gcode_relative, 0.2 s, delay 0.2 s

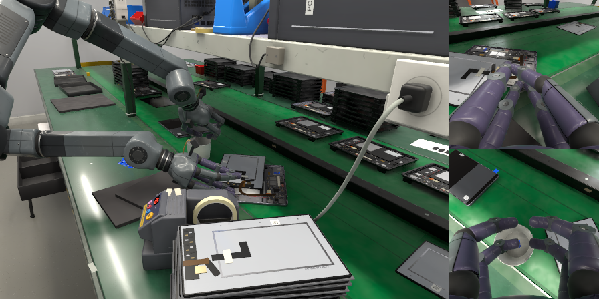R 786 -413 841, 65 -10 -75, -15 -99 1, 17, tips 22 -18 156, 22 18 156, -22 18 156, -22 -18 156. L 506 -565 793, 24 -88 -40, -96 -26 0, 0, tips 22 -20 173, 22 -34 189, -22 -11 187, -22 9 186. Camera -264 -739 1239, 89 22 -39, 24 -97 1

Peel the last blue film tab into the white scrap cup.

T1 G91 G1 X-11.2 Y-38.6 Z-0.3 A-0.1 B-0.4 C-7.5 S17.3
T2 M100 (middle) 0.0 -0.3 0.4
